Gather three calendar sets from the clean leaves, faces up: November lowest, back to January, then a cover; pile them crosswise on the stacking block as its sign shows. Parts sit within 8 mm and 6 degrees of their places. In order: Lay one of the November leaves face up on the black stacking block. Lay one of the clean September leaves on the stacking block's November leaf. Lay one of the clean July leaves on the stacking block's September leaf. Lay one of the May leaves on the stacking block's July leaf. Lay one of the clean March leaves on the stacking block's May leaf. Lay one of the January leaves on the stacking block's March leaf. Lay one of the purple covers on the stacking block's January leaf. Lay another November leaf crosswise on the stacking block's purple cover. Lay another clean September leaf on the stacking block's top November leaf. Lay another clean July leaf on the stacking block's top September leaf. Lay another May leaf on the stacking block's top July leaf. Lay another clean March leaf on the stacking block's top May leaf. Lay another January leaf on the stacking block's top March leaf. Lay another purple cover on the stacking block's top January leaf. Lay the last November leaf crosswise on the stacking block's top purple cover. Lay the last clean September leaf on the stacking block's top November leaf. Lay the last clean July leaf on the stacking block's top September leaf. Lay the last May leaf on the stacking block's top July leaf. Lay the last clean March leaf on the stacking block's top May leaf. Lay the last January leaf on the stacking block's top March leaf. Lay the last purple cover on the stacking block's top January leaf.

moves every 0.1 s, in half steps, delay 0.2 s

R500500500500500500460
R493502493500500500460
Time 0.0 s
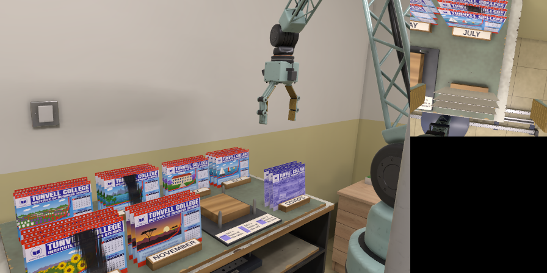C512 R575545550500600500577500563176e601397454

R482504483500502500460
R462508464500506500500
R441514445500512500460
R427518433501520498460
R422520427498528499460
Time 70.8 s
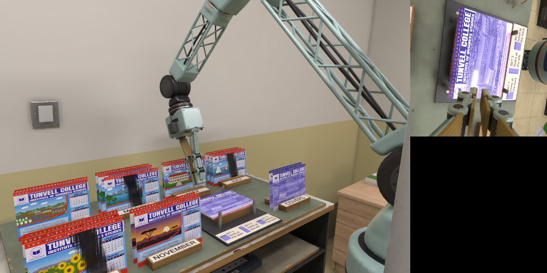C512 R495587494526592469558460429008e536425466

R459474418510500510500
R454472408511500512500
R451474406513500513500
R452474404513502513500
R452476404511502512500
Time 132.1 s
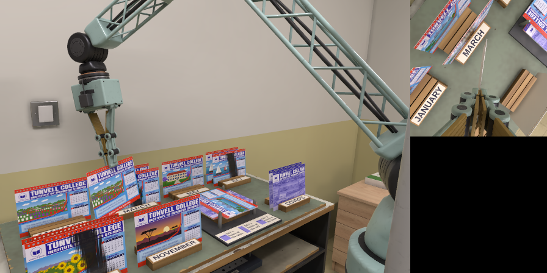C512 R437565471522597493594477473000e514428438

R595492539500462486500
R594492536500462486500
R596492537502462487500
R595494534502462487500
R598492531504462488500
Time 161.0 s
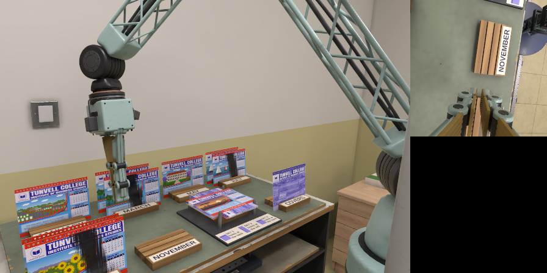C512 R441576426512599489563484424008e521418419

R432494412504500508500
R441496420503500507500
R449500433
R463502455
R478500472498502503500
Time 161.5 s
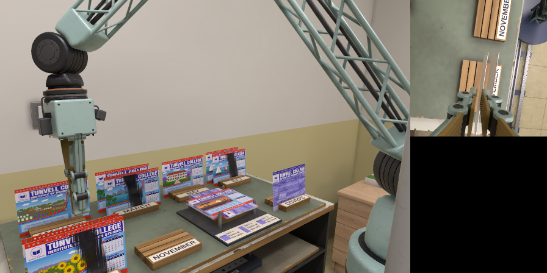C512 R427575407508599494563490423008e515422406

R491500489
R498502496498500503500
hold
hold
R504506505
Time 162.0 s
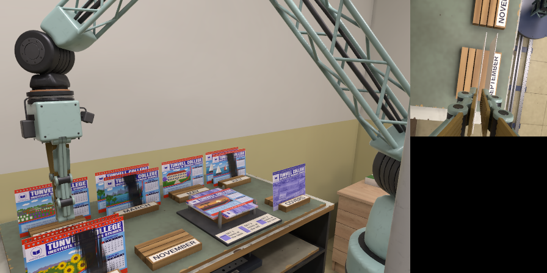C512 R424575403507600493563490423008e514422404

R510516510
R515524510
R515528510
R513526509
R511522505
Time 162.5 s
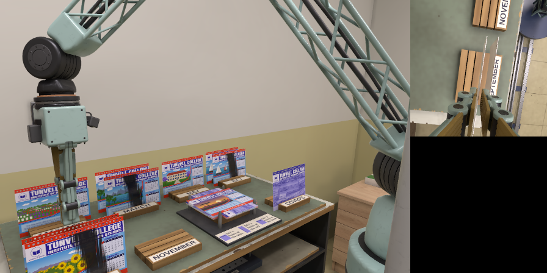C512 R427580405506600492563490423008e514423405

R506512502
R500506500
hold
R501500498500500500492
hold
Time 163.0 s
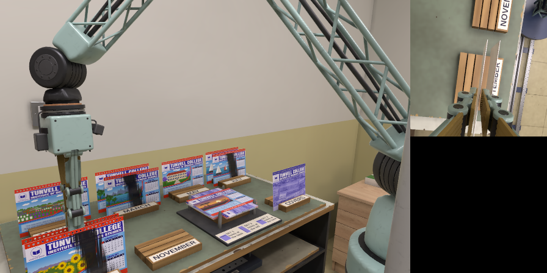C512 R428583406506600492563490423008e513423406

R500500500
hold
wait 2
R499492502
R498478503
R498456506
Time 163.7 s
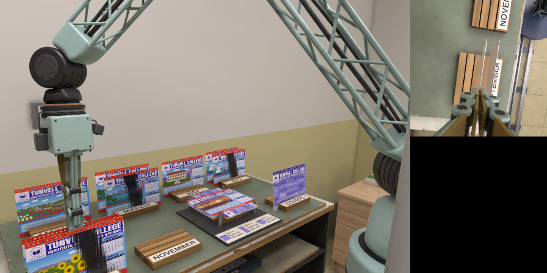C512 R428583406506600492563490423000e513423406

R502444508
R517446521
R542454541497500498500
R562468562495500497500
R572478576493500493500
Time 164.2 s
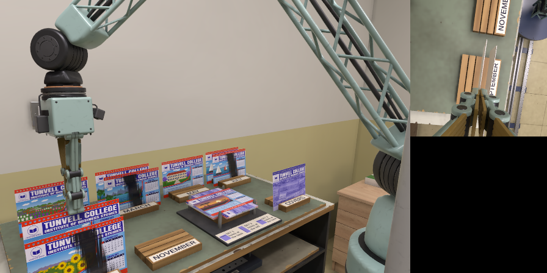C512 R430571409506600493563491423000e521417408

R574488580492500490500
R577494582492500490500
R577496582492500490500
R577496582495500489500
R577498582494500488500
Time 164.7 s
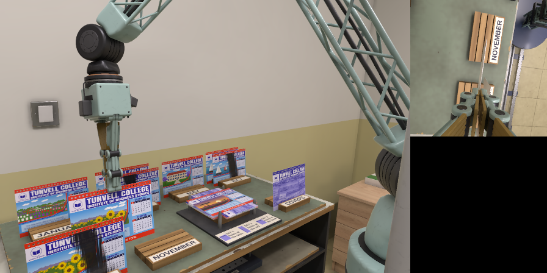C512 R448567429510598485562482424000e532411421

R578498580494498488500
R577498582494498491500
R577500582495498489500
R577498582495500489500
R577500582494500488500
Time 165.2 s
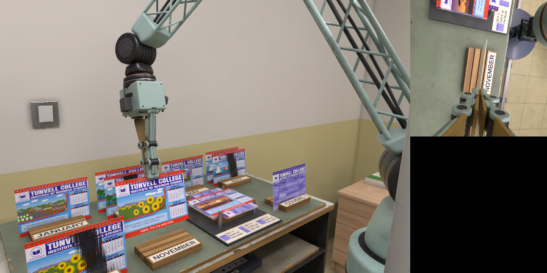C512 R468566451515596478561473426000e539410434

R578500580494498488500
R577500582494498491500
R578500580494498491500
R580500582494498488500
R577504582494498488500
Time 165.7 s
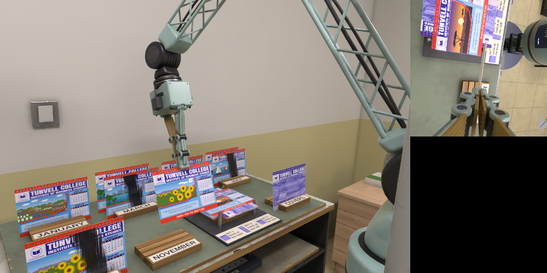C512 R488565472521593471559464428000e546411448

R577506582494498488500
R578508578495498489500
R575514574496498492500
R561522559
R542530541501498496500
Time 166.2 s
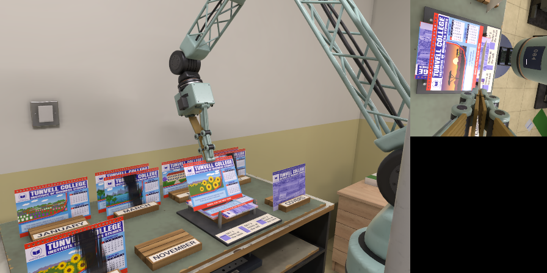C512 R510567495528589463557454432000e550415463

R522532520
R509530508
R502520501
R500508500
hold
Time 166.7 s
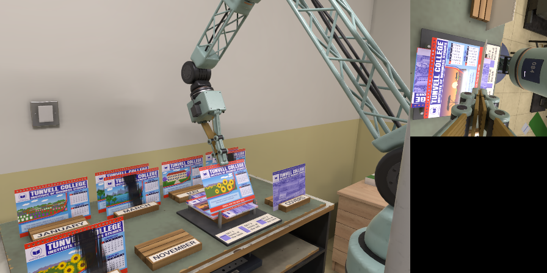C512 R516574501530588463556453432000e550418469

hold
hold
R500500500500500500520
hold
hold
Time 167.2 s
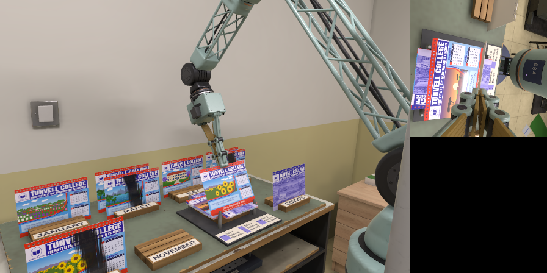C512 R516574501530588464556453432000e550418469

hold
hold
hold
R497506505
R488516514
R481530524
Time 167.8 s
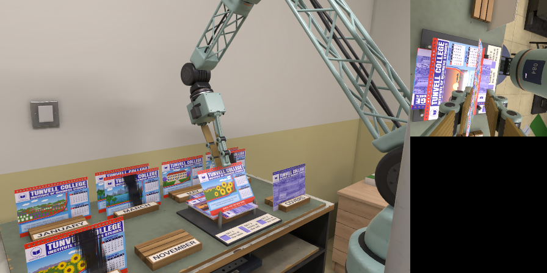C512 R516574501530588464556453432026e550418469

R477546530
R476558532
R476566527
R480564522
R485560519
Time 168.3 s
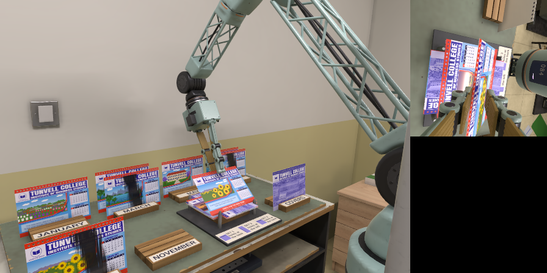C512 R511585508530588463556452432026e541428478

R489552516
R492540512
R492530509
R492520509
R490512510
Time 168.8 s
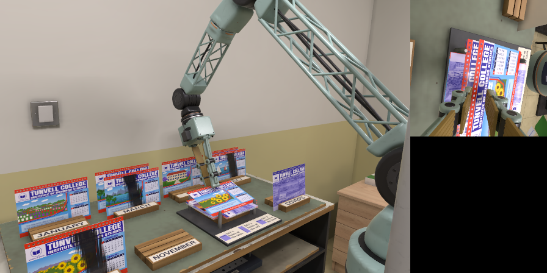C512 R507599512530588463556452432026e535437485

R492504512
R493500510
hold
hold
hold
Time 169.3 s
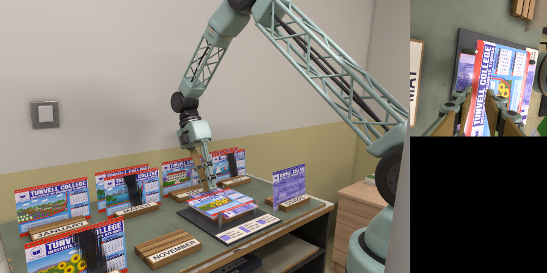C512 R505601514530588464556453432026e534439486

R500484500
R500468507500500500483
R506448531503500502500
R511440554505500503500
R514440568508500506500
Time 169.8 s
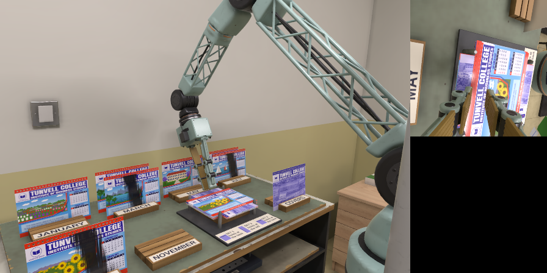C512 R505595517529589465557454431019e537436485

R513452572510500507500
R512468560508500506500
R510478548507500505500
R508482542505500503500
R508480549508500503500
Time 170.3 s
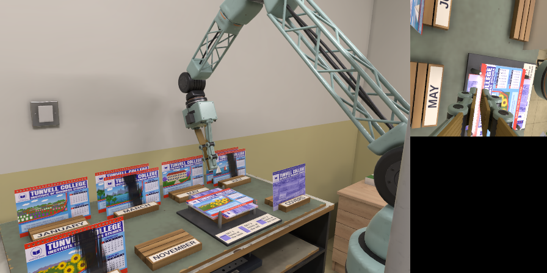C512 R508583533523593470559462429008e546431486

R512474567511500505500
R517468585512500508500
R518466597513500509500
R520472601513500509500
R520476601515500510500
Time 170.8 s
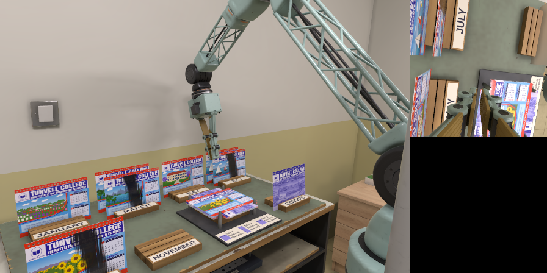C512 R511576552518596477561471426008e553430490

R520484606515498510500
R520492606515500510500
R518500605516500509500
R517510592514500507500
R514518575511500505500
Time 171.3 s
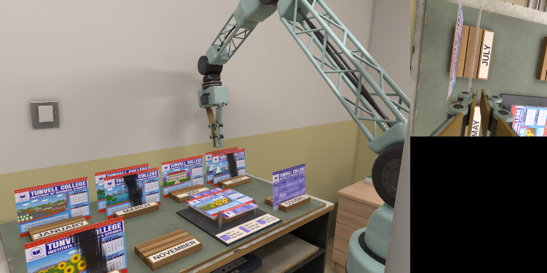C512 R516572579509599487562484423008e560434498

R510518553
R505514532506498502500
R501508513
hold
hold
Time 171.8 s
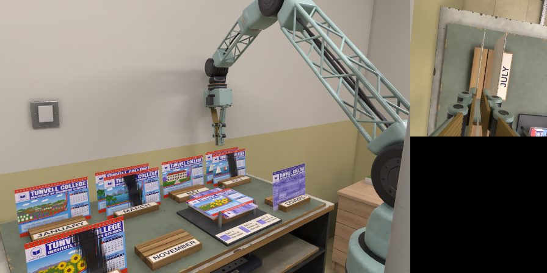C512 R518575592506599491563489423008e561439505

hold
R505510503
R510518507
R515528510
R516530509
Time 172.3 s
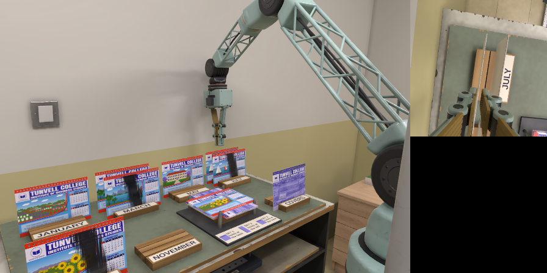C512 R519577592506600493563490423008e561439505

R514528505
R508522503
R503514502
hold
hold
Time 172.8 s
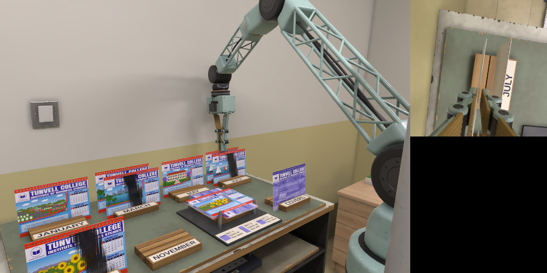C512 R522583594506600492563490423008e562441508

R500500500500500500492
R500500500
hold
hold
hold
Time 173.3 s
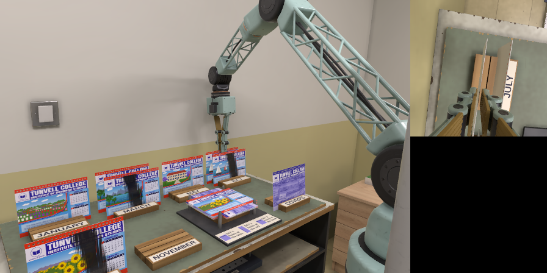C512 R522583594506600492563490423000e562441508

hold
R500498500
R499484502
R498462503
R497430505
R494406505
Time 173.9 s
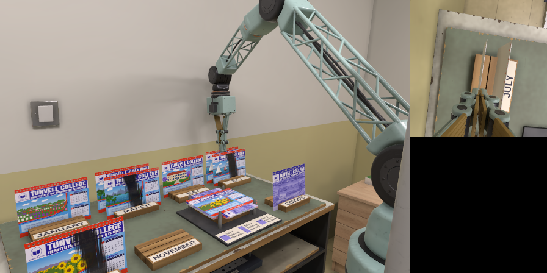C512 R522581594506600492563490423000e562440507

R493392507
R493390507
R493394507
R494398501
R494422481
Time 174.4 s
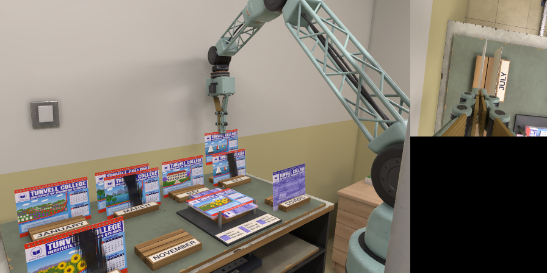C512 R520552596506600493563491423000e565433501

R495448455
R496480422
R496502400
R498518390
R498522387
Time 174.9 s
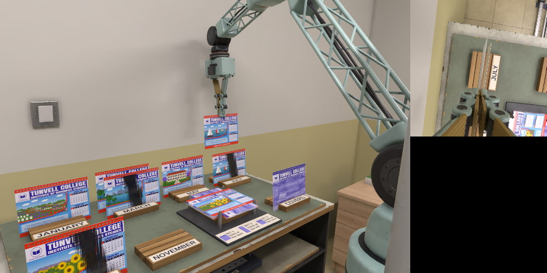C512 R519541581506600494563491423000e567422488

R497526388494502498500
R494526389491502496500
R490530391484500491500
R487532392480500486500
R488536394479500485500
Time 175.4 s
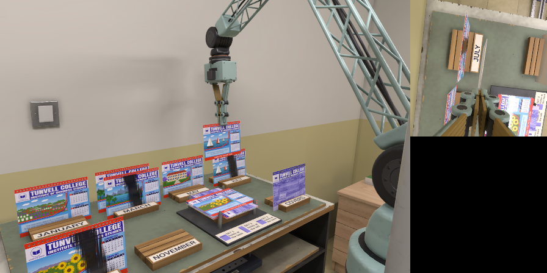C512 R518548552509599491563487423000e568412471

R488534394479500485500
R491532404479500488500
R493528415481502489500
R495522436486502493500
R497516452489502495500
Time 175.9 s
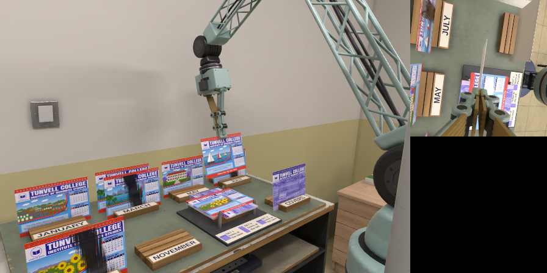C512 R516556528520595478561470426000e561413468

R496516456489500495500
R496522449489500495500
R497534430487500491500
R499544417487500491500
R499550431488500492500
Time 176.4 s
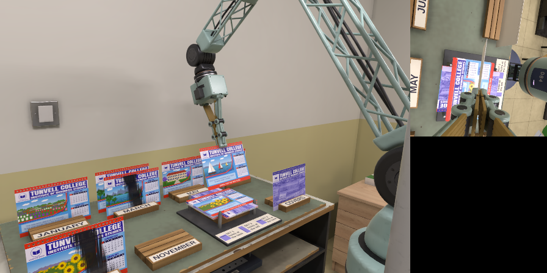C512 R516562511526591468558459430000e556414467

R501546457
R501538481
R501528496
hold
hold
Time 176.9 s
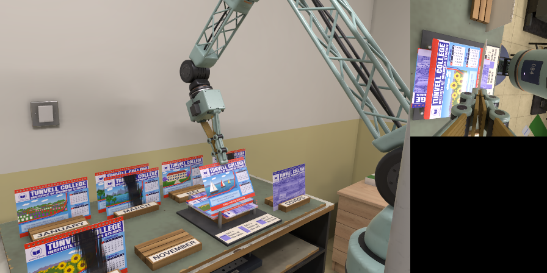C512 R516573501530588464556453432000e550418469

R500500500
hold
hold
hold
R500498500500500500520
